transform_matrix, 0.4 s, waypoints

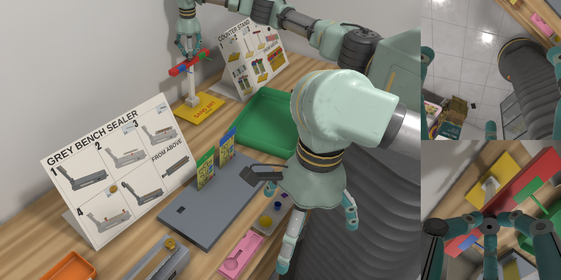R 270 -788 247, 0 0 -100, -60 80 0, 21, tips 0 -19 146, 15 8 146, -16 9 146. L 532 108 413, 0 0 -100, 0 -100 0, 142, tips 0 82 147, 71 -41 147, -71 -41 147. Base. Camera 823 329 892, -37 -65 -66, -86 51 -1
right matrix: -0.802 -0.597 0.003 0.270 -0.597 0.802 -0.001 -0.788 -0.002 -0.002 -1.000 0.247; gripper: 0.021; thumb: 0.000 -0.019 0.146; index: 0.015 0.008 0.146; middle: -0.016 0.009 0.146
left matrix: 1.000 0.000 -0.002 0.532 0.000 -1.000 0.001 0.108 -0.002 -0.001 -1.000 0.413; gripper: 0.142; thumb: 0.000 0.082 0.147; index: 0.071 -0.041 0.147; middle: -0.071 -0.041 0.147
base: 0.000 0.000 0.000

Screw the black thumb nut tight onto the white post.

right matrix: -0.802 -0.597 0.003 0.270 -0.597 0.802 -0.001 -0.788 -0.001 -0.003 -1.000 0.242; gripper: 0.006; thumb: 0.000 -0.006 0.140; index: 0.002 -0.002 0.138; middle: -0.004 0.000 0.139
left matrix: 1.000 0.000 -0.002 0.532 0.000 -1.000 0.002 0.108 -0.002 -0.002 -1.000 0.413
